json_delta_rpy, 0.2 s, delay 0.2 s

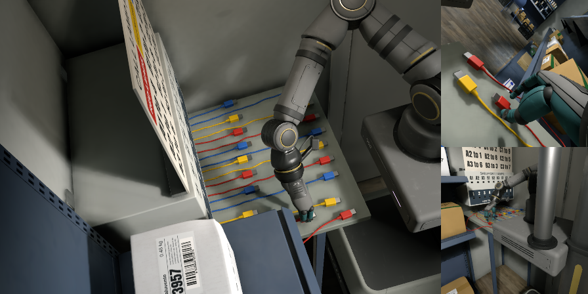R 380 68 873, 0 0 -100, -2 100 0, 14, tips 13 21 105, 13 58 106, 6 36 62. Base. Camera 509 484 1883, 2 -55 -84, -96 23 -17

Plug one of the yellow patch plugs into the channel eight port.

{"arm": {"position": {"x": 36.1, "y": -12.2, "z": 3.4}, "rotation": {"roll": 0.0, "pitch": 0.0, "yaw": -0.7}}}
